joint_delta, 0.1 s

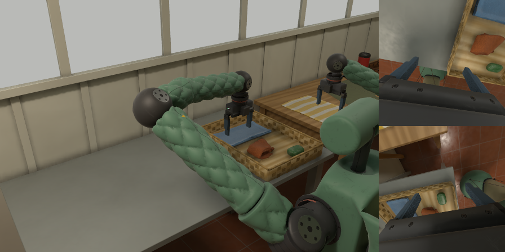R joints 119 88 -87 122 109 -115 -50, 498 -530 232, 0 1 -100, -100 2 0, 110. L joints 130 26 -106 113 124 -80 77, 598 -33 230, 0 0 -100, -3 -100 0, 110. Torso joints 443. Base. Camera -365 925 932, 72 -53 -46, -60 -80 -2

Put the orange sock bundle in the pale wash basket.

L500501500500500499499500 B500500500
